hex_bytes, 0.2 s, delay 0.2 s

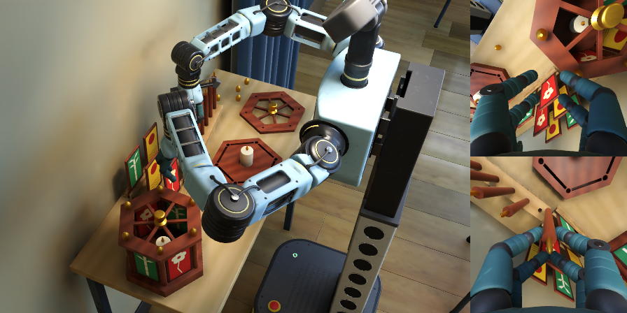R -107 1083 1171, 0 100 0, 35 0 -94, 11, tips 19 -13 130, 19 14 131, -19 7 128, -19 -7 128. L -119 1039 925, 0 100 0, -93 0 -36, 27, tips 18 22 131, 19 -22 131, -19 -22 131, -19 22 131. Base. Camera 1285, 2 73 68, 100 -2 0

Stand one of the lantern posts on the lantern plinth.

8EC9FA825800800800FFF80081A7F68007D57E88007DE7E88008227E8800800800800800800C00800800800800800800800800800800800800800800800
